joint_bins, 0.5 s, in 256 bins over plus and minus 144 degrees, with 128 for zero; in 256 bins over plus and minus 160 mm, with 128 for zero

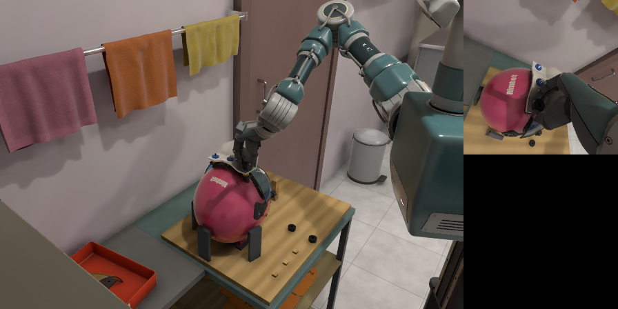R joints -47 124 31 134 57 -77 126, 435 -266 1084, 1 1 -100, 69 -73 0, 20, tips 15 30 124, 24 65 125, 6 65 125, -10 43 56, -22 42 51. Torso joints 821. Base. Camera 330 646 1639, 14 -86 -50, -99 -16 0

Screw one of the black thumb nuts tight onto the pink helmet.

125 133 132 123 138 122 140 13 129 130 127 128 127 128 128 128 128 128 128 128 128 128 128 128 128 128 128
